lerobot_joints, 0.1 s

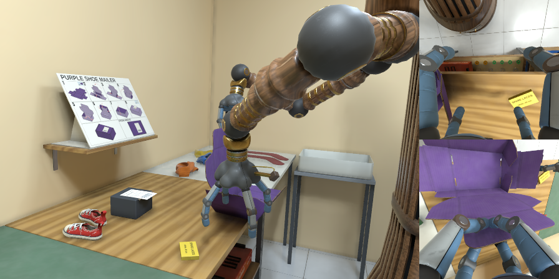R joints 43 59 -75 113 73 -96 21, 629 -68 286, 4 34 -94, 75 61 25, 3, tips 0 -12 177, 10 -1 177, 0 11 178, -10 1 178. L joints 77 84 -122 127 70 -62 5, 457 324 104, -1 -16 -99, -66 75 -12, 179, tips 0 99 178, 100 0 179, 0 -99 179, -99 0 179. Torso joints 402. Base. Camera 206 1184 471, 37 -91 -16, -92 -38 3
{"right_j1.pos": 43.4, "right_j2.pos": 59.2, "right_j3.pos": -74.7, "right_j4.pos": 113.3, "right_j5.pos": 73.1, "right_j6.pos": -95.6, "right_j7.pos": 21.1, "right_grip.pos": 2, "right_thumb_x.pos": 0.0, "right_thumb_y.pos": -11.9, "right_thumb_z.pos": 176.8, "right_index_x.pos": 10.2, "right_index_y.pos": -1.1, "right_index_z.pos": 177.5, "right_middle_x.pos": -0.5, "right_middle_y.pos": 11.2, "right_middle_z.pos": 177.7, "right_ring_x.pos": -9.8, "right_ring_y.pos": 0.9, "right_ring_z.pos": 177.9, "left_j1.pos": 77.0, "left_j2.pos": 83.7, "left_j3.pos": -122.0, "left_j4.pos": 126.9, "left_j5.pos": 70.2, "left_j6.pos": -61.8, "left_j7.pos": 5.1, "left_grip.pos": 91, "left_thumb_x.pos": 0.0, "left_thumb_y.pos": 99.2, "left_thumb_z.pos": 178.5, "left_index_x.pos": 99.6, "left_index_y.pos": 0.1, "left_index_z.pos": 178.6, "left_middle_x.pos": 0.3, "left_middle_y.pos": -98.9, "left_middle_z.pos": 178.7, "left_ring_x.pos": -99.5, "left_ring_y.pos": 0.2, "left_ring_z.pos": 178.8, "t1.pos": 402.0, "forward.pos": 0.0, "left.pos": 0.0, "turn_left.pos": 0.0}

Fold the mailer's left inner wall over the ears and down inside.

{"right_j1.pos": 43.4, "right_j2.pos": 59.2, "right_j3.pos": -74.7, "right_j4.pos": 113.3, "right_j5.pos": 73.1, "right_j6.pos": -95.6, "right_j7.pos": 21.1, "right_grip.pos": 0, "right_thumb_x.pos": 0.0, "right_thumb_y.pos": 11.9, "right_thumb_z.pos": 160.2, "right_index_x.pos": -23.8, "right_index_y.pos": 4.8, "right_index_z.pos": 149.5, "right_middle_x.pos": -0.4, "right_middle_y.pos": -27.8, "right_middle_z.pos": 146.7, "right_ring_x.pos": 28.1, "right_ring_y.pos": 0.4, "right_ring_z.pos": 147.1, "left_j1.pos": 78.3, "left_j2.pos": 81.4, "left_j3.pos": -123.1, "left_j4.pos": 129.1, "left_j5.pos": 65.7, "left_j6.pos": -60.4, "left_j7.pos": 8.2, "left_grip.pos": 91, "left_thumb_x.pos": 0.0, "left_thumb_y.pos": 98.7, "left_thumb_z.pos": 179.3, "left_index_x.pos": 99.7, "left_index_y.pos": 0.1, "left_index_z.pos": 178.5, "left_middle_x.pos": 0.3, "left_middle_y.pos": -99.0, "left_middle_z.pos": 178.6, "left_ring_x.pos": -99.6, "left_ring_y.pos": 0.4, "left_ring_z.pos": 178.4, "t1.pos": 402.0, "forward.pos": 0.0, "left.pos": -0.1, "turn_left.pos": 0.0}
